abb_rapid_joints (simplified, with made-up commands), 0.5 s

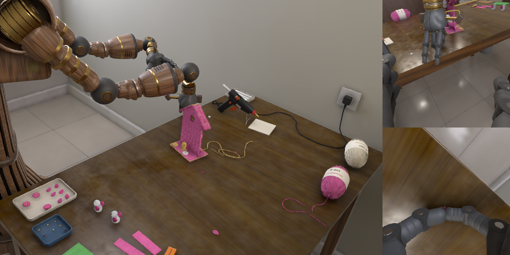R joints 37 -2 65 -2 -101 -68, 657 -217 2, 2 -1 -100, 37 93 0, 0, tips 0 -9 129, 23 94 137, 0 4 131, -23 97 134. L joints 35 4 58 77 -94 -10, 638 50 108, -3 -96 -29, -98 9 -20, 126, tips 0 76 145, 23 -74 147, 0 -74 146, -23 -74 146. Torso joints 700. Camera 69 -1421 814, 39 76 -53, 91 -40 9
T_ROB_R: MoveAbsJ [37.1,-2.3,64.7,-2.3,-100.5,-67.6], v10, fine, tool0;
T_ROB_R: g_MoveTo 0.0;
T_ROB_R: Set_thumb [0.0,-8.8,128.9];
T_ROB_R: Set_index [23.0,93.5,136.7];
T_ROB_R: Set_middle [0.0,4.4,130.6];
T_ROB_R: Set_ring [-23.0,97.2,133.8];
T_ROB_L: MoveAbsJ [35.1,3.7,57.9,76.5,-94.4,-10.0], v10, fine, tool0;
T_ROB_L: g_MoveTo 126.1;
T_ROB_L: Set_thumb [0.0,75.8,145.2];
T_ROB_L: Set_index [23.0,-73.9,146.9];
T_ROB_L: Set_middle [0.0,-73.7,146.5];
T_ROB_L: Set_ring [-23.0,-73.7,146.5];
Set_torso [699.8];

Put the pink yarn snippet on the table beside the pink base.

T_ROB_R: MoveAbsJ [37.4,-2.3,66.2,-2.5,-102.4,-67.6], v30, fine, tool0;
T_ROB_R: Set_thumb [0.0,-6.1,127.1];
T_ROB_R: Set_index [23.0,90.2,139.2];
T_ROB_R: Set_middle [0.0,-0.5,127.7];
T_ROB_R: Set_ring [-23.0,91.9,138.2];
T_ROB_L: Set_thumb [0.0,75.7,145.0];
T_ROB_L: Set_index [23.0,-73.8,147.0];
T_ROB_L: Set_middle [0.0,-73.9,147.0];
T_ROB_L: Set_ring [-23.0,-73.8,147.0];
